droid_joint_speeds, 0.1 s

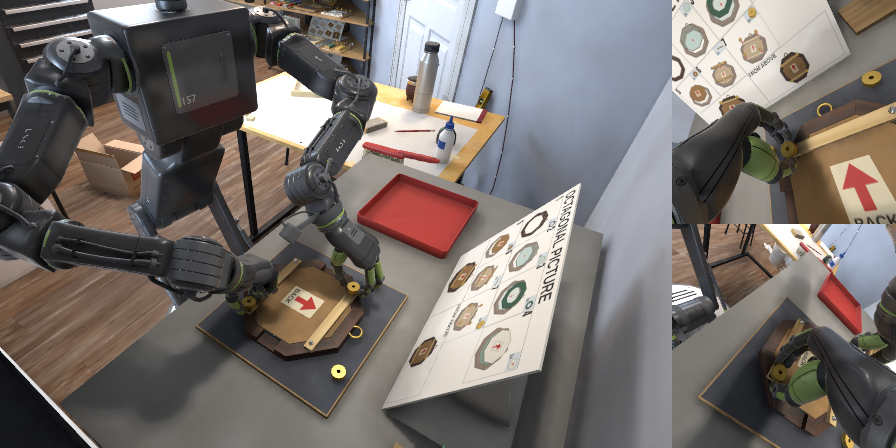R joints 61 47 -67 84 106 -79 -76, 459 -202 54, -1 -1 -100, -27 96 -1, 28, tips 16 25 125, 24 68 125, 6 68 125, -10 41 65, -21 40 59. L joints 76 2 -93 70 40 -83 92, 576 -38 55, 0 1 -100, -95 -31 0, 27, tips 15 -26 124, 23 -68 125, 6 -68 125, -10 -41 64, -22 -40 58. Torso joints 462. Base. Camera 876 -457 632, -50 59 -64, 75 67 4

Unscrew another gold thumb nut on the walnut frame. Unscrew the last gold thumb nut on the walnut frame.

[-0.24, 0.52, -0.05, 0.88, -0.85, 1.23, 2.14, 0.71, 0.000, 0.000, 0.000, 0.000, 0.000, 0.000, 0.000, 0.000, 0.000, 0.000, 0.000, 0.000, 0.000, 0.000, 0.000, 0.05, 0.51, -0.05, 0.31, 0.37, 1.20, -1.64, 0.72, 0.000, 0.000, 0.000, 0.000, 0.000, 0.000, 0.000, 0.000, 0.000, 0.000, 0.000, 0.000, 0.009, 0.002, 0.011, 0.007, 0.000, 0.000, 0.00]
